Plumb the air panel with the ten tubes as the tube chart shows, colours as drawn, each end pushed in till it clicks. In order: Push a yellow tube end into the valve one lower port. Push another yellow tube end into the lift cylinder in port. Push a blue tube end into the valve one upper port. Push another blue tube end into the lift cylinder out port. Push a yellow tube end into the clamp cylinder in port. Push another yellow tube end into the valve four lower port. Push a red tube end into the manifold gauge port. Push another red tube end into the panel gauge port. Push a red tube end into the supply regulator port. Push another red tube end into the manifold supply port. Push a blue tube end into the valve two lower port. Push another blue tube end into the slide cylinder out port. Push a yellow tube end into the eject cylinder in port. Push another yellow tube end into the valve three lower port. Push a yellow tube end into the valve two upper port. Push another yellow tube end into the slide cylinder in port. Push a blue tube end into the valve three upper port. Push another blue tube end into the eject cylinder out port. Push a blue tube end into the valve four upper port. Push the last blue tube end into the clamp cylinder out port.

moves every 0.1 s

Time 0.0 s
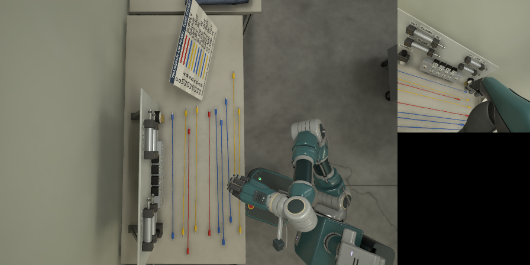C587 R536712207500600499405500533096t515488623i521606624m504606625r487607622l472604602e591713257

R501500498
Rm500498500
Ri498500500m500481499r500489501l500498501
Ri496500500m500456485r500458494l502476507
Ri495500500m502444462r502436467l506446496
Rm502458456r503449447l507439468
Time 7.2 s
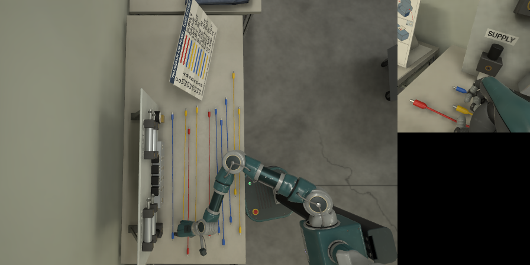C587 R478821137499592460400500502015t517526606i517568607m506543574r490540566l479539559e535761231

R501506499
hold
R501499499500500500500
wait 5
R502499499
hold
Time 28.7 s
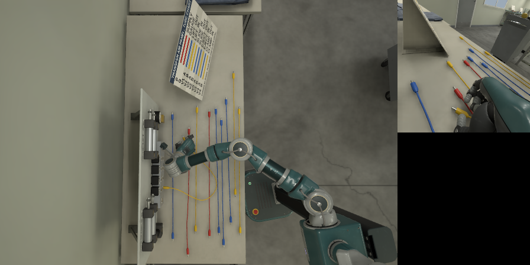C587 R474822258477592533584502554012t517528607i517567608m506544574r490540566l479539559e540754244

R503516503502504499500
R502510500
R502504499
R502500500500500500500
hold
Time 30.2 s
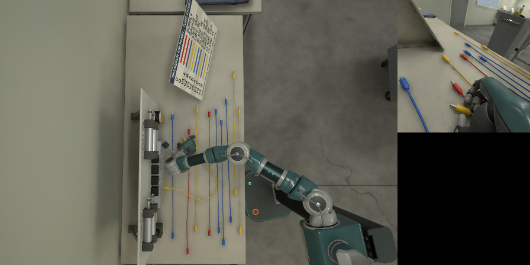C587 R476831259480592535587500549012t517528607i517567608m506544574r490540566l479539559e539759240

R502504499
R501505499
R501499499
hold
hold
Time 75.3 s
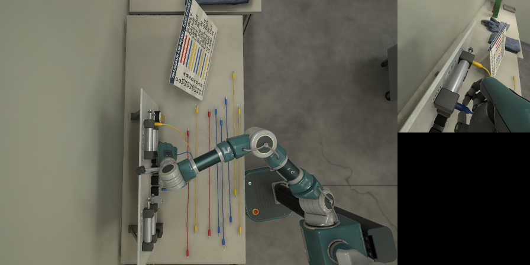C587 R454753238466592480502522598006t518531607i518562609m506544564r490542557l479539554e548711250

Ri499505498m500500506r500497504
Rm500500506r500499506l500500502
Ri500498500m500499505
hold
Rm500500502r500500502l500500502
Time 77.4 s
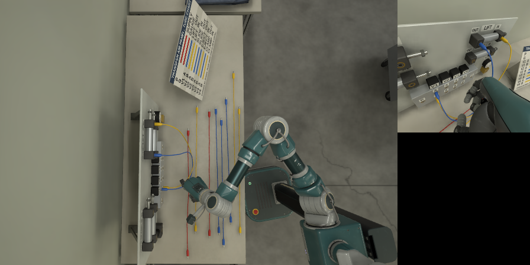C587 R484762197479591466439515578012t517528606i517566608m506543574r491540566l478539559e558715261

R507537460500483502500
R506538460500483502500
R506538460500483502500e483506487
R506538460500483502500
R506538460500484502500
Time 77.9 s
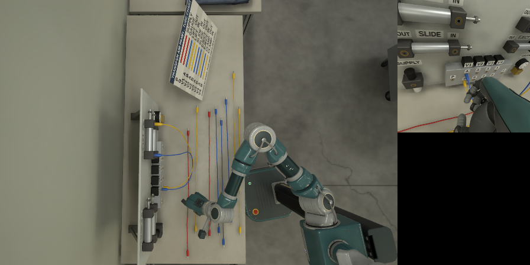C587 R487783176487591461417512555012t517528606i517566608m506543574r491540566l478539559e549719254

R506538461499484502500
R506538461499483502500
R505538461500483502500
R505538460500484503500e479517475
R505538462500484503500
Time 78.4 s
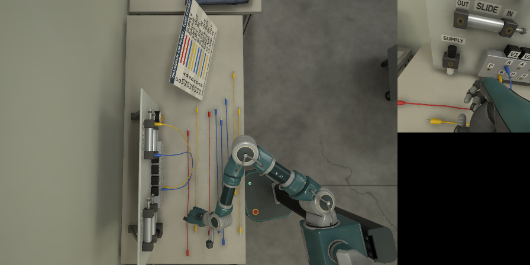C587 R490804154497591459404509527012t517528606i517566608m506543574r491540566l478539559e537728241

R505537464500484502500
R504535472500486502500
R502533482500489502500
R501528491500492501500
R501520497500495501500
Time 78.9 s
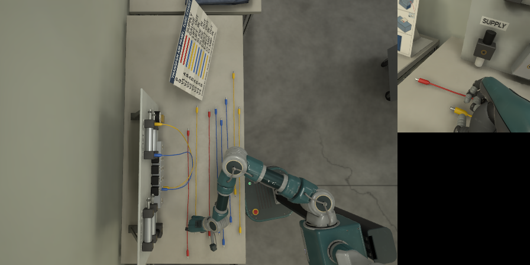C587 R492822142504591459400506503012t517528606i517566608m506543574r491540566l478539559e531738232

R501511499499497501500
hold
hold
hold
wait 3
R500500500
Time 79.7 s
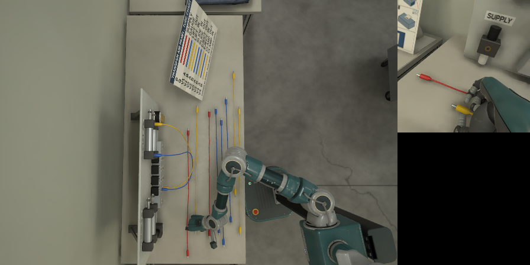C587 R492825142505591458400505500012t517528606i517566608m506543574r491540566l478539559e531741232

R499500500
hold
R501499499
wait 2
R500502499
R499504499501501500500e498499496
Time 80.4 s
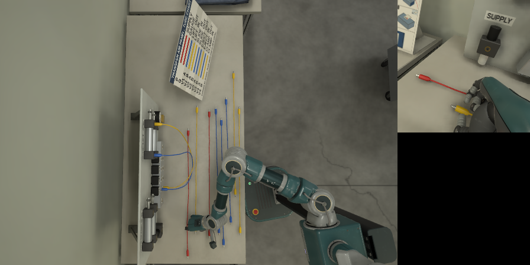C587 R491826142505591458400505500012t517528606i517566608m506543574r491540566l478539559e531741232

R499505498
R499504498501501501500
R500505498
R500505499
R501505499
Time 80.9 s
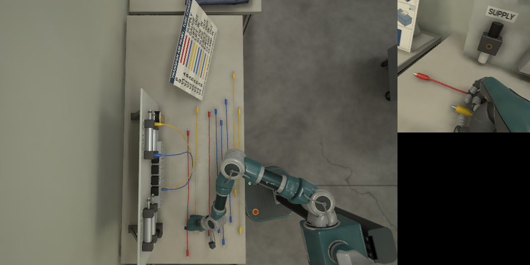C587 R490828141504591459400505502012t517528606i517566608m506543574r491540566l478539559e530742230

R501505499
R501505499500501500500
R501505499
R501506499
R501506500
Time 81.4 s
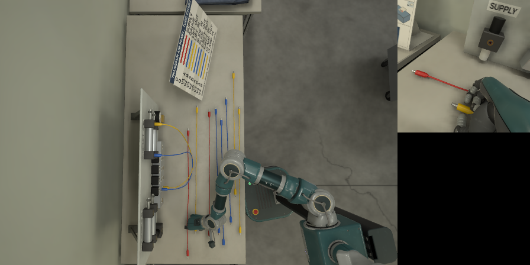C587 R490832141503591459400505503011t517528606i517566607m506543574r491540566l478539559e530745229

R501499499
R502499500
Ri500500501
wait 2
R501500499
Rt500501500i500499500
Rt500505500i500495500
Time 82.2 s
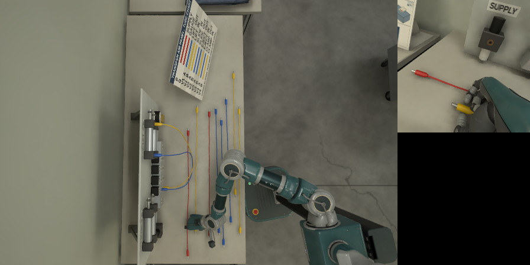C587 R490831141503591459400505503011t517528606i518566608m506543574r491540566l478539559e530745229

hold
Ri500495500
Ri501495500
Ri500495500
Rt500502500i500495500
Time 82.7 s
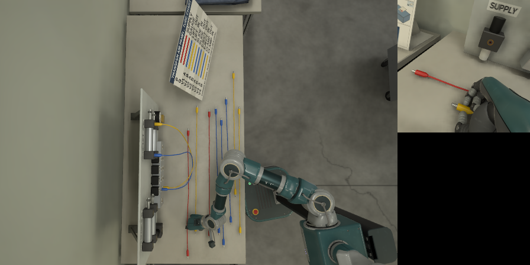C587 R490832141503591459400505503003t517533606i518559608m506543574r491540566l478539559e530745229

Rt501502498i501496498
Rt502510494i502491494m500500497r499501498l501501498
Rt503517490i504485489r500500497
R501500500t502517490i503485489m500500497l501501497
Rt502514493i503487493m500500497r500500497
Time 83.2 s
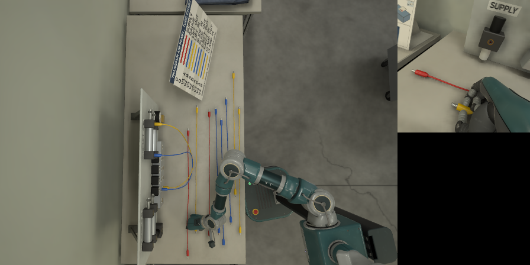C587 R490832141504591459400505503000t518535605i519557607m506543571r490540564l479539557e530745229

R501500499t501510496i502490496m500500497r500500497l500500498
R501500499t501509496i502491496m500500497l500500498
Rm500500497r500500497l500500498
Rm500500497l500501498
hold
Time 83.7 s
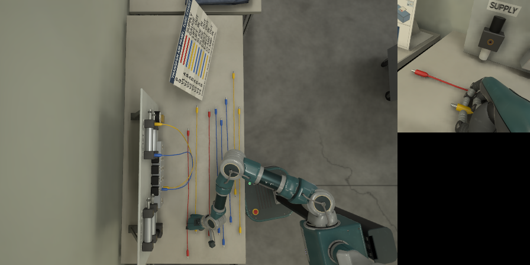C587 R490832141503591459400505503000t518535606i520557608m506544566r490540559l479540554e530745229

R501501499t501511495i501489494m500500497r500501498l500501498
Rt501513493i502487492m500501498
Rt502516491i503485490m500501498l500501498
Rt502518490i504483489m500501499r499501499
Rt502520488i504482487r499501499
Rt503521487i505481486
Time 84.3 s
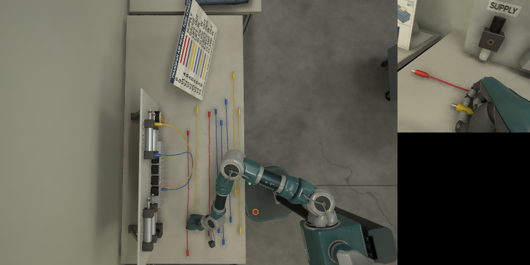C587 R490832141503591459400505503001t518535606i519556607m506545563r490541557l478542551e530745229

Rr500501499l502498502
Rl502497503
hold
Rl501498502
hold
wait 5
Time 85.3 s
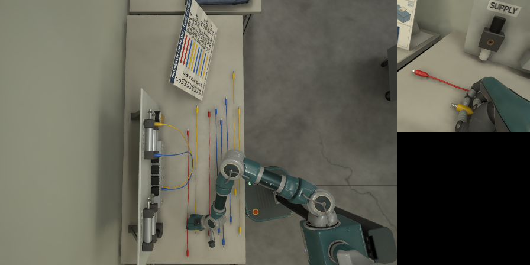C587 R490832141503591459400505503001t518535606i519557607m506545563r490542556l480538554e530745229

R501495500
R502488499
R504479498500501500500
R508472496500502500500
R515465492500506500500
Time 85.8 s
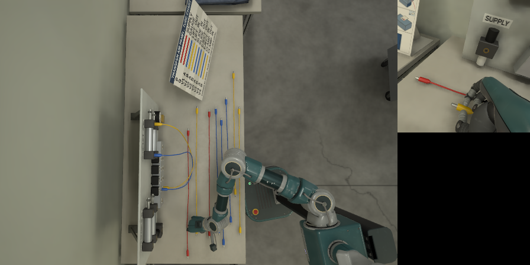C587 R492822140502591459400505506001t518535606i519557607m506545563r490542556l480538554e531740231

R522462489500509499500
R525460487500510498500e497479492
R526459486500511498500e496478489
R527459486500511499500e495477484
R528459487500511499500
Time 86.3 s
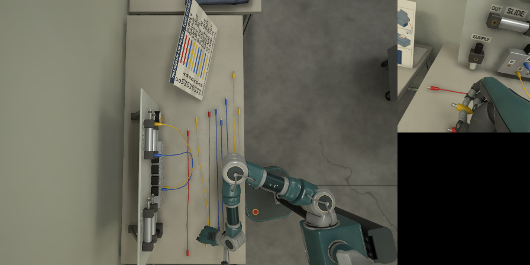C587 R505800134496591459403507525001t518535606i519557607m506545563r490542556l480538554e529730226

R527459486500511499500
R528461486500511498500
R527459486500511498500
R527459486500511498500
R527459486500511499500e501472472
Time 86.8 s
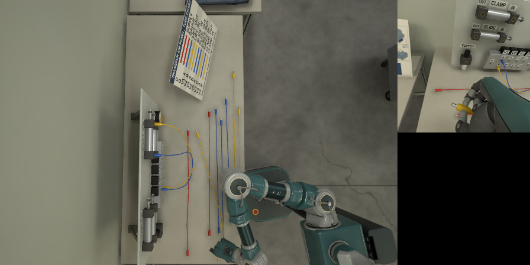C587 R519779128490591460411510544000t518535606i519557607m506545563r490542556l480538554e527717215

R528459485501511499500e503470470
R528458485501512498500e504472471
R527458487500512498500e510464473
R524457490500514498500e517455477
R520457494500515498500e526448482
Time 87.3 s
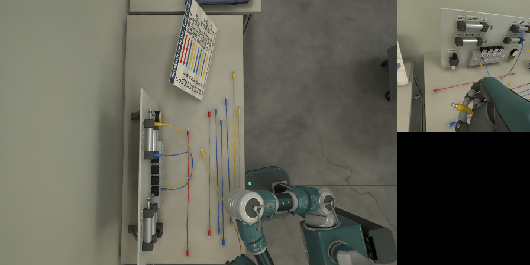C587 R532756122483591463424512564000t518535606i519557607m506545563r490542556l480538554e532698200

R511461502500517498500e530451493
R500467511499518498500e524466504
R486478521498518498500e514484516
R474488529499518499500e512488523
R469497533499515499500e508495526
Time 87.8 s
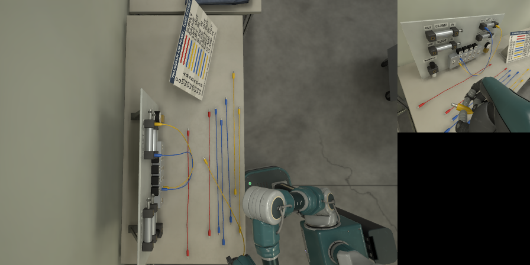C587 R525744133475591468449515584000t518535606i519557607m506545563r490542556l480538554e543682204

R468502533499513499500e502505528
R467505533499512499500e497511527
R467506532500511500500e497512525
R467507532500511500500
R467507532500512500500
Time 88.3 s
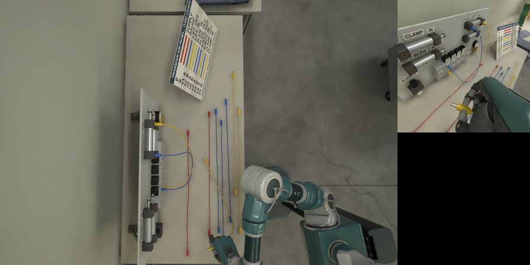C587 R506747151470591472468518593000t518535606i519557607m506545563r490542556l480538554e543687218

R467507532499512500500
R467506532499511500500
R467507533499511500500
R466506532500511500500
R466506531500511500500e498509509
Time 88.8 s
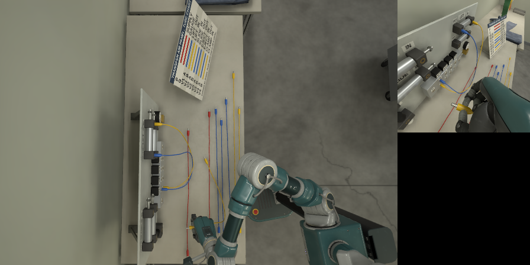C587 R489750167466591477487520597000t518535606i519557607m506545563r490542556l480538554e542694227

R466506530499511500500e498508506
R467505525499510500500
R468504519500508500500
R470502512
R472500506500501501500
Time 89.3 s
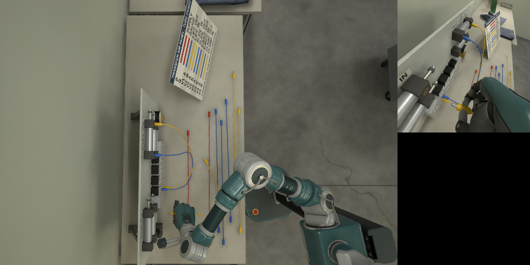C587 R469753180464591481502521598000t518535606i519557607m506545563r490542556l480538554e539698227

R480500502
R488499500
R495499499
hold
hold
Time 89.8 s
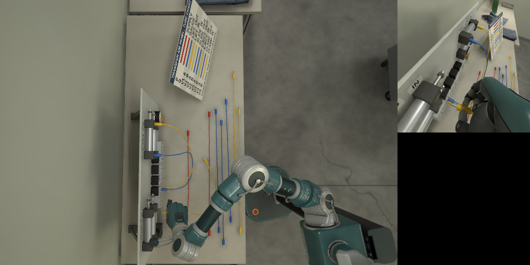C587 R463754181464591481502521598000t518535606i519557607m506545563r490542556l480538554e537700224

hold
hold
hold
R502499499
R503499499
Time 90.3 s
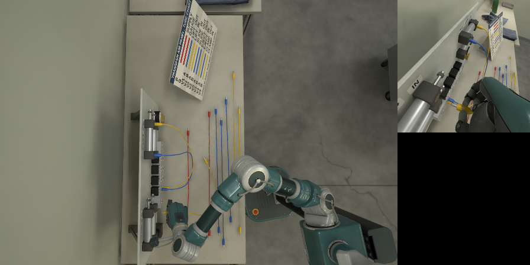C587 R464753181463591481502521598000t518535606i519557607m506545563r490542556l480538554e537700224

hold
hold
hold
R500499498
R495499498500501500500
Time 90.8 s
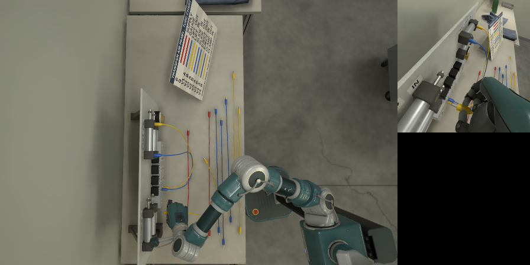C587 R463753181463591481502521598000t518535606i519557607m506545563r490542556l480538554e537699224

R490499498500502500500
R488500499500502501500
R489500499500502501500
R492499499
R495498499
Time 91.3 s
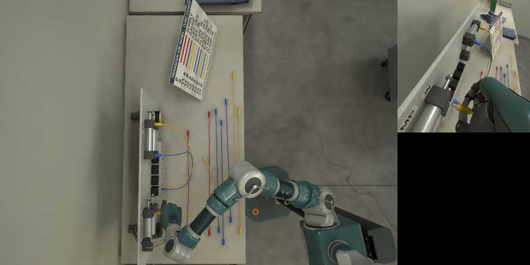C587 R457753180463591482505521598000t518535606i519557607m506545563r490542556l480538554e535701220

R497499499
R498499499
R498500499
R498500499
R497499499
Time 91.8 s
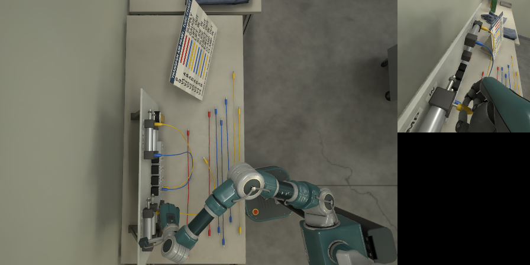C587 R455753180462591482505521598000t518535606i519557607m506545563r490542556l480538554e534701218

R497499499
hold
hold
hold
R497499499
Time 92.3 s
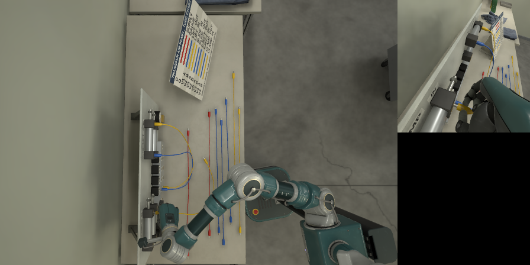C587 R454753180462591482505521598000t518535606i519557607m506545563r490542556l480538554e534702218

R495499499
R494499498
R494499498
R493499498
R492499498
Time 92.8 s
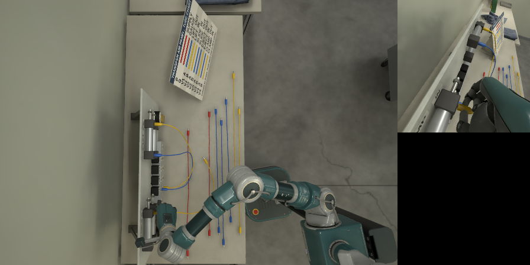C587 R452753181462591482505521598000t516536605i518557608m506545563r490542556l480538554e533703216

R493499498
R494499498
hold
hold
R498499499
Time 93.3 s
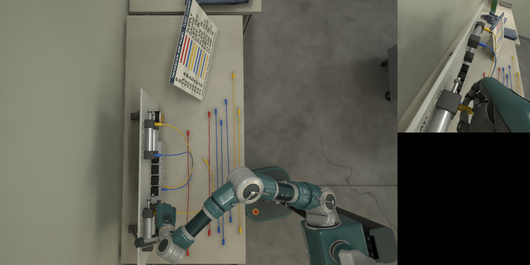C587 R452753180462591482505521598000t516536605i518557608m506545563r490542556l480538554e532703215

R501499499
R503499499
R505499498
R505499498
hold
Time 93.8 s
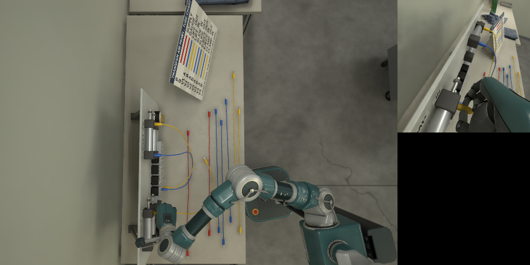C587 R452753180462591482505521598000t517536605i519557607m506545563r490542556l480538554e533702217

hold
Rt501511495i502489494l500500501
Rt499500500i500499500l500500501
Rt500499500i500501500l501500500
Rt500498500i500502500l501500500
Rt500498500i500502499
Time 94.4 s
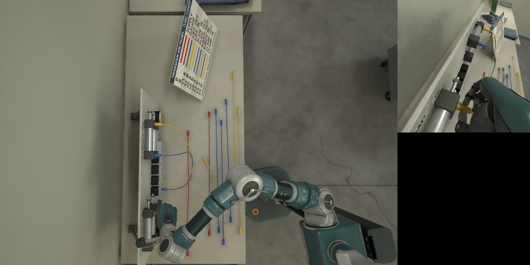C587 R453753180462591482505521598003t518534606i518559608m506545563r490543556l480538554e533702217

Rt500497500i500502499
Rt500494500i499507499m500499504r500500503l500500501
Ri499508500m500498507r500499504l500500503
Rt500497500i499505500m500498508r500497504
Rm500500506r500498505
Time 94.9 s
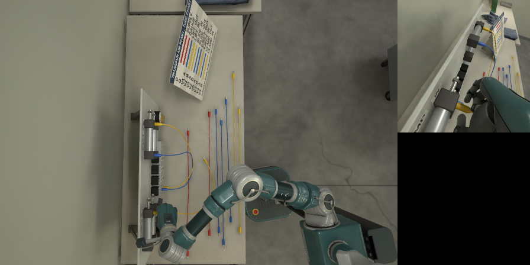C587 R453753180462591482505521598012t518528606i517567607m506543570r490540560l479538557e533702217

Ri500499500m500501504r500499505l500500501
Rm500501503l500501501
Rr500500502
Rr500500502l500501501
R504496500
R507491500l500500501
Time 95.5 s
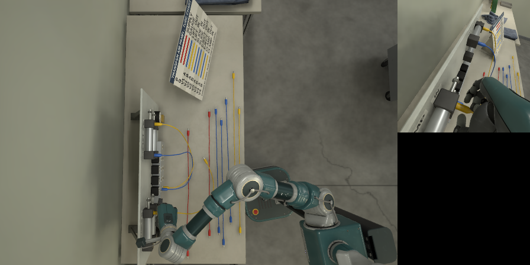C587 R453753180462591482505521598012t518528606i517566607m506544574r490540566l479539558e533702217

R514487501501500500500l500500501
R522486503501501500500
R533488503502501501500
R544492503503502500500e515487519
R548502507504503500500e515490521
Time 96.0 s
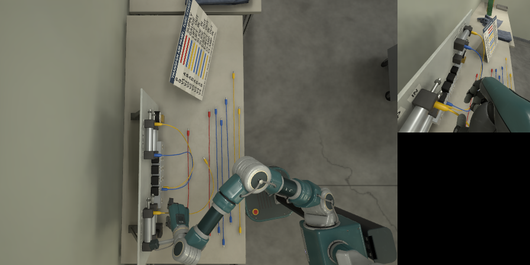C587 R467747182461591485506519598012t518528606i517566607m506544574r490540566l478539559e539696225

R545516513504503500500
R537526518503507499500
R527530520503513498500
R521534520503517498500
R519538522503519498500
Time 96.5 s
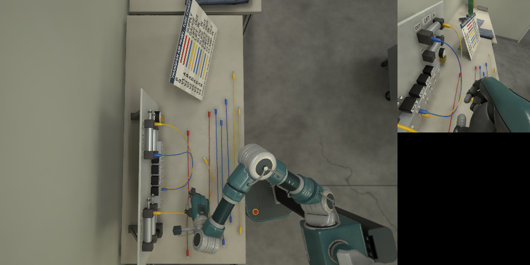C587 R485760192461592498524513596012t518528606i517566607m506544574r490540566l478539559e542699234

R518541525503519499500
R517543526503517499500e496517508
R516544526502516499500
R515543526502516499500
R515544527502516499500
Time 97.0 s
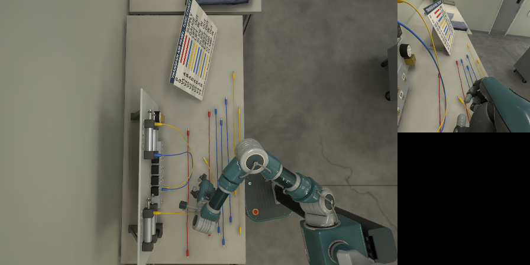C587 R493784207464592514554507584012t518528606i517566607m506544574r490540566l478539559e540709239

R514544527503516499500
R514543526503517499500
R514543526502516499500e498522506
R514543525502516499500e498523505
R513542523502515499500e499531507
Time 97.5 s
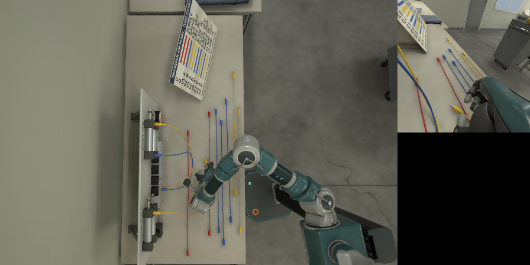C587 R500808223473592529577503564012t518528606i517566607m506544574r490540566l478539559e538722242

R511539518502513499500e499530505
R507535512501509499500e497525500
R504527505501506500500e496520497
R502519500501503500500e498515498
R502510499500502500500
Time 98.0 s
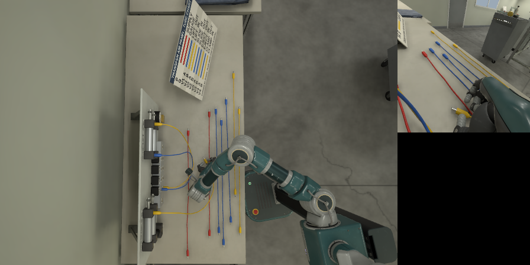C587 R503825229479591535586500551012t518528606i517566607m506544574r490540566l478539559e537734242

R501503499
hold
hold
R502500499
R502502499
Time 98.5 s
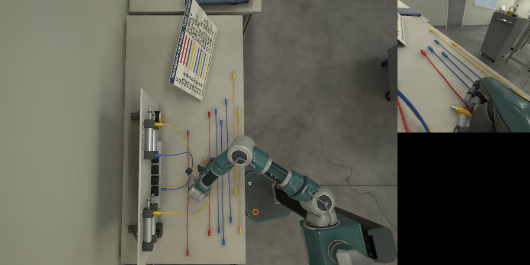C587 R503826229480592535587500550012t518528606i517566607m506544574r490540566l478539559e537735242

R503504500
R504504500500499500500
R504504500
R503505499
R502505499
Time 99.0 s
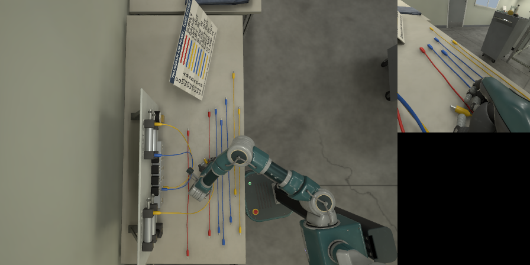C587 R504829229480592535586500551012t518528606i517566607m506544574r490540566l478539559e537737242

R501505499
R501505500
R501505500
R501505499
R501505499e502507502
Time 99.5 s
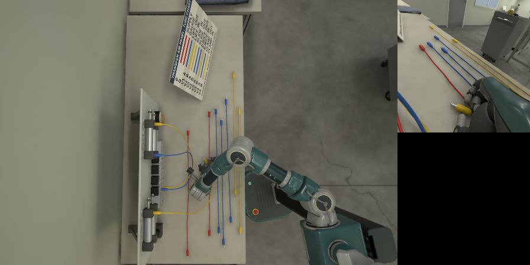C587 R505832229480591535586500551012t518528606i518566606m506544574r490540566l478539559e536738241

R501499499i500500501e500500500
hold
Ri500501502
hold
Ri499500501
